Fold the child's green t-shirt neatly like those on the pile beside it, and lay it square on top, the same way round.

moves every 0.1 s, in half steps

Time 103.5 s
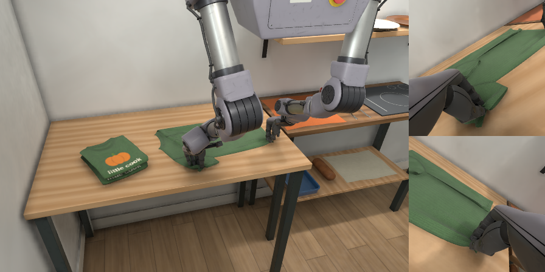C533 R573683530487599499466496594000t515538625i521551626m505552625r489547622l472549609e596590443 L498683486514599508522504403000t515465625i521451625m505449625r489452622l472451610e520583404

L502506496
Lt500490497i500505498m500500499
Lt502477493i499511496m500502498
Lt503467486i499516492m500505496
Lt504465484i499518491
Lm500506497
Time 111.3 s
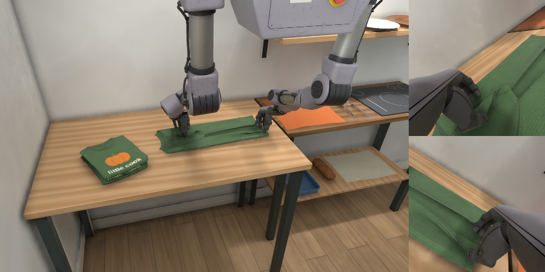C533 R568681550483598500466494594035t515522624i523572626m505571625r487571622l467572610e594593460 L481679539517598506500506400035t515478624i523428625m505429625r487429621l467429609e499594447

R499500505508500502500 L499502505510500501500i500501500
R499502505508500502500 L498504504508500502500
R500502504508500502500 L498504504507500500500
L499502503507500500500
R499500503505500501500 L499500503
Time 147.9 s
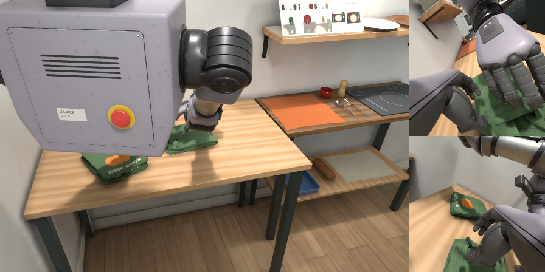C533 R473665515482597485403480487042t515518625i523575625m505575626r487576622l466576609e498610450 L463665540508599492413503450043t515482624i523425625m505424625r487424622l466424610e427609456

R526504508500500496500 L526502508
R522504506 L524504505501500497500
R519504505501500497500 L518504503501500497500
R511502503 L511502503502500499500
L504500502
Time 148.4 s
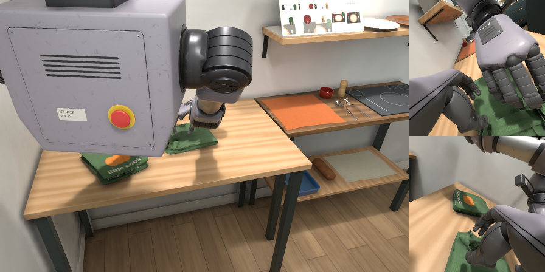C533 R478666516484598485402482487042t515518625i523575625m505575626r487576622l466576609e501609452 L469665542510599493413505450043t515482624i523425625m505424625r487424622l466424610e429607457

hold
hold
R504502502t500502500i500498500m500498500r500498500l500498500
R509504504502498499500t500505500i500495500m500495500r500495500l501495500
R516508507503496498500t500505500i500495500m500494500r500495500
R517510509504496500500i500498500m500499500r500496500l501496500
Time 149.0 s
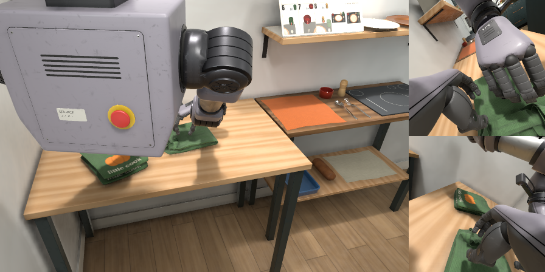C533 R480667517485598487403483485033t515522625i523571625m505570626r487571622l467571609e502608453 L469666542509599494413505450043t515482624i523425625m505424625r487424622l466424610e429607457

R519514510504496500500t501511498i500494499m500497499
R522518510506496499500t500501500i500499500m500499500
R521522509508494498500t500506498i500496499m500497499
R517524509508494498500t499496500i500502500m500500501
R510526506506494499500t500497500i500501500m500501500
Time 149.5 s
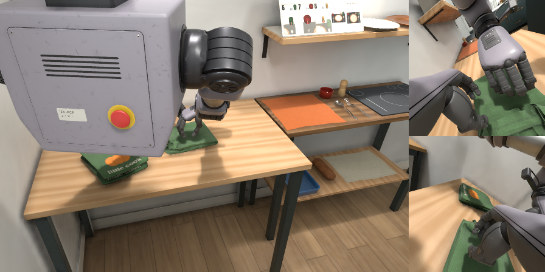C533 R485672520487599492403485480026t515527623i522568625m505569625r487570622l467570609e505604457 L469666542509599494413505450043t515482624i523425625m505424625r487424622l466424610e429607457

R504526502503496498500t500496501m500501500
R500528500
R497528499
R496524500
R495522499e502450531
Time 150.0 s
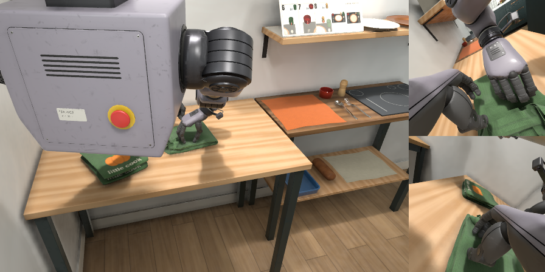C533 R485679520488599492403486478030t515524624i522569625m505569625r487570622l467570609e506597463 L469666542509599494413505450043t515482624i523425625m505424625r487424622l466424610e429607457

R496514498
R497510495
Re498510492
hold
R499502498500500500500
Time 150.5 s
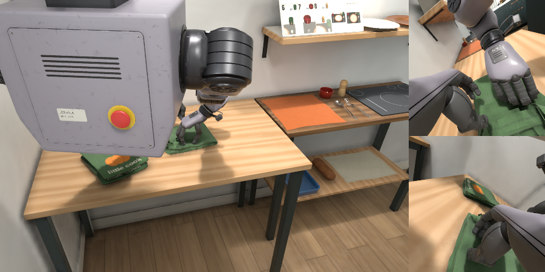C533 R485680519488599493403487478030t515524624i522569625m505569625r487570622l467570609e506594464 L469666542510599494413505450043t515482624i523425625m505424625r487424622l466424610e429607457

hold
hold
R498502497
Re499500498
hold
hold
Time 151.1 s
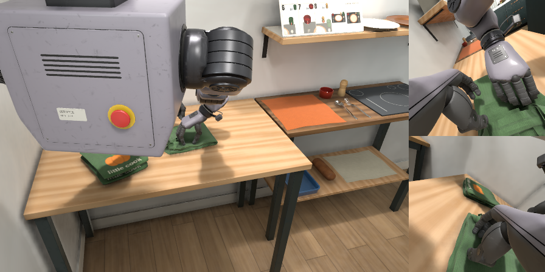C533 R484680519488599493403487478030t515524624i522569625m505569625r487570622l467570609e506594464 L469666542510599494413505450043t515482624i523425625m505424625r487424622l466424610e429606457

hold
Rt500501500
Rt500501501
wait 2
Rt500501500
hold
R496504498499500498500t500499499i500503500m500502500r500502500l500502500e496510493
R492506498501500495500t500494499i501506500m500506500r499505500l499506500e487526482
R487506498502500492500t500489499i501509500m500509500r499509500l498509500e483534475
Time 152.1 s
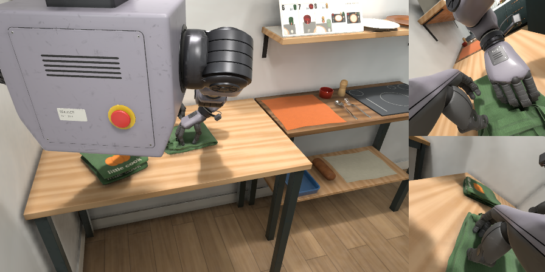C533 R484681520491599494403490478036t516522624i523573625m505573625r487573622l466574609e505596463 L469666542510599494413505450043t515482624i523425625m505424625r487424622l466424610e429607457

R486504496t500485500i501510500m500511500r499511500l498509500
R489502497500500496500t500482499i501511500m500512500r499511500l498508500
R495502499500500496500t499479499i501512500m500515500r499511500l498510500
R494504497501500497500t499477498i501511500m500517500r499511500l498511499
R495504496501500497500t499477497i501511500r499511500l498510497
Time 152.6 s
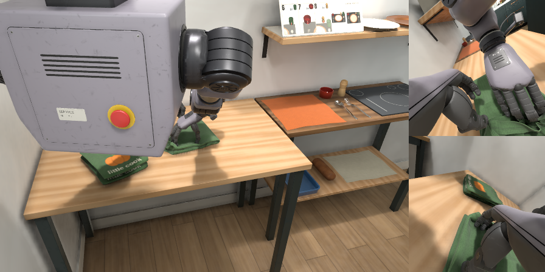C533 R481681519495600494403493478080t515497623i524590625m505594625r485590622l463590609e502600460 L468666542509599494413505450043t515482624i523425625m505424625r487424622l466424610e429606457

R495502496501500497500t500480496i501509500m500509500r499511500l498509496
R496502498t500484496i501510500m500507500r499511500l498509496
R494502497501500497500t501487496i501511499m500509500r499511500l498507497
R494502497t501494498l499504498
R492500498t501499499m500504500l499502499
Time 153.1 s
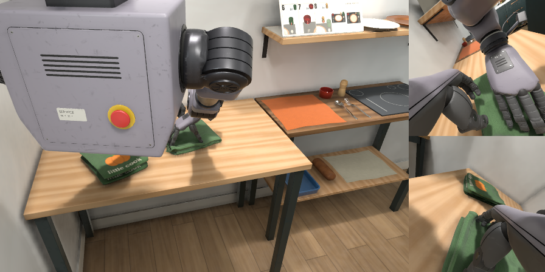C533 R480682518497600495403496478096t515476618i526606624m505606625r484606622l461600604e500603457 L468666542509599494413505450043t515482624i523425625m505424625r487424622l466424610e429606457

R493500500t500504501
R493500500501500497500t500507503
R492500498t500508504
R492500498t500508504
R494502497t500507503
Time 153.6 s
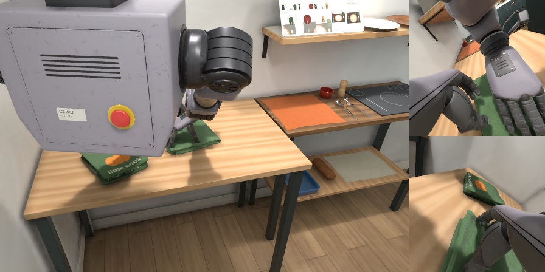C533 R478681518498600495403497478096t516484622i526606624m505607625r484607622l460602603e498604456 L469666542509599494413505450043t515482624i523425625m505424625r487424622l466424610e429606457

R495500499t500506502 L500500500
R494500497
R492500498t500504501
R492502498500500500500
R492502498
